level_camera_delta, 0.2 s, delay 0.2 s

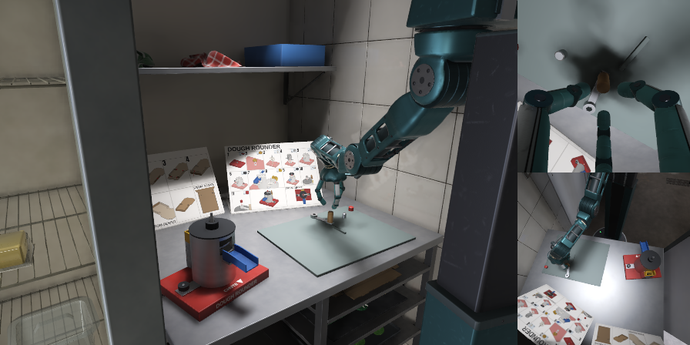R 277 502 1255, 0 100 0, -79 0 -62, 40, tips 0 -28 153, 25 14 153, -24 14 153. Base. Camera 601, 0 29 96, 100 1 0

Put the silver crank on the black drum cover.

R499506500500500499498t500502500i498499500m501499500 B500500500
